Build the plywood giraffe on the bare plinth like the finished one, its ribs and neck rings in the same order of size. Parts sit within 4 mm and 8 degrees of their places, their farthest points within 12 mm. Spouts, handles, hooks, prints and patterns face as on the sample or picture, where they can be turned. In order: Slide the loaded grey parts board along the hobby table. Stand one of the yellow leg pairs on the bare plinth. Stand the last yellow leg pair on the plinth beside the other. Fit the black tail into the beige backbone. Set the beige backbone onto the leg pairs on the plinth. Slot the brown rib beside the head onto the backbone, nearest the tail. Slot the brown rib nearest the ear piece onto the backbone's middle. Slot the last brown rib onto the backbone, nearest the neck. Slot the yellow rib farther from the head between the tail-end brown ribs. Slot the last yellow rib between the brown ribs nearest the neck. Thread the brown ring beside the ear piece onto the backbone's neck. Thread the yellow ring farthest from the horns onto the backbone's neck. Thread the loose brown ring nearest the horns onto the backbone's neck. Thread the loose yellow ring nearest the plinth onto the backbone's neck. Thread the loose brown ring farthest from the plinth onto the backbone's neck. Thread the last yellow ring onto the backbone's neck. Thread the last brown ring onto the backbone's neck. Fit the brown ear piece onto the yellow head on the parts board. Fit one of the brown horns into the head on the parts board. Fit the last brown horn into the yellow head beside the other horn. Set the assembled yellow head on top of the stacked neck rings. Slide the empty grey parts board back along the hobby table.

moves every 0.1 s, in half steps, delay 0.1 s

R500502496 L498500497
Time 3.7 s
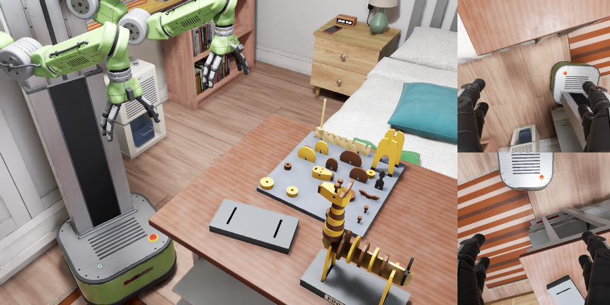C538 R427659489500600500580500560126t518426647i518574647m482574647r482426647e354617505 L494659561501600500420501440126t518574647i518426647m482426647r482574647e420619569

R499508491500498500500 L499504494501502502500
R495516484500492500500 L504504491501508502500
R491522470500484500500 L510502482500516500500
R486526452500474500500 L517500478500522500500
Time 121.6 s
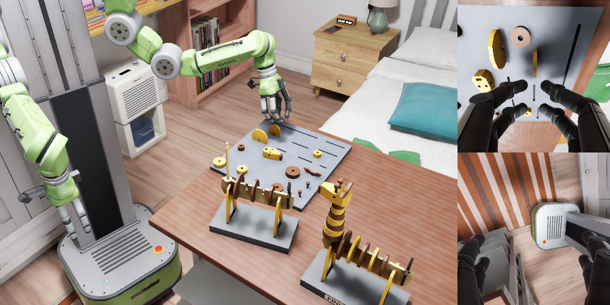C538 R391689433486597518439477576126t518426647i518574647m482574647r482426647e352619479 L539687539528594479560500580017t518516647i518484647m482484647r482516647e445642553

L500502496
hold
L500506496
L498518497
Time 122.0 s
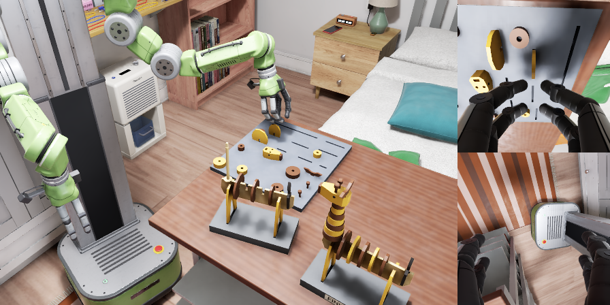C538 R391689433486597518439477576126t518426647i518574647m482574647r482426647e352619479 L539687539528594480559500581017t518516647i518484647m482484647r482516647e445642553

L498530497
L498536497
L500534496t500497500i500503500m500503500r500497500
L500526496t500494500i500505500m500505500r500495500
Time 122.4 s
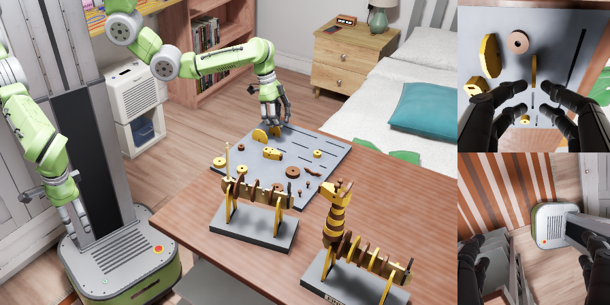C538 R391689433486597518439477576126t518426647i518574647m482574647r482426647e352619479 L539693539528594480559500581017t518516647i518484647m482484647r482516647e444643553

L499516498i500505500
Lt500494500i500505500m500505500r500495500
Lt500495500i500505500m500505500r500495500
Lt500495500i500505500m500505500r500495500
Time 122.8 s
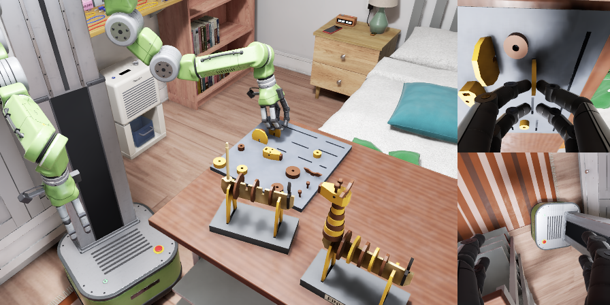C538 R391689433486597518439477576126t518426647i518574647m482574647r482426647e352619479 L539696539528594480559500581004t518509647i518489647m482489647r482511647e444644553

Lt500500499i500501500m500505500r500495500
L500502496t500494497i500508496m500506497r500494497
L500500496t500485492i500521489m500518490r500482490
L500488496t500477487i500532480m500528481r500471481
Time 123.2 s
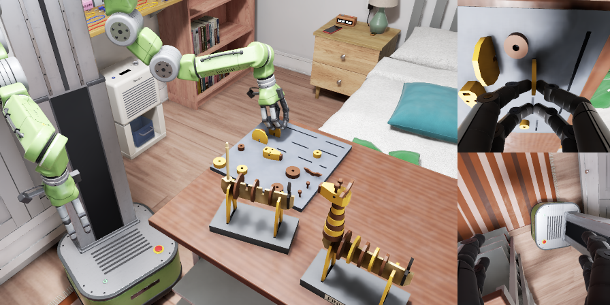C538 R391689433486597518439477576126t518426647i518574647m482574647r482426647e352619479 L539696539528594480559500581002t519508647i518491647m482494646r482506646e444644553

L500474496t500475485i500534478m500531479r500469479
L497454490500504500500t500476486i500534478m500530480
L495440478501508502500
L489444447504518503500
